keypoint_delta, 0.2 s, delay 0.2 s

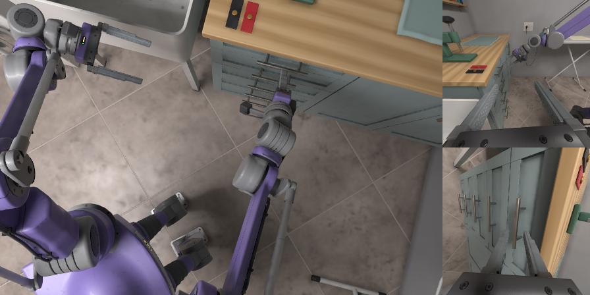R 174 946 231, 18 67 72, 17 -74 65, 31. L -178 799 238, 91 35 -21, -19 -7 -98, 80. Camera 1036, 1 100 5, 100 -1 0

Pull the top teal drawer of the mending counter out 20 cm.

R502505505500500500500500500 L500500500
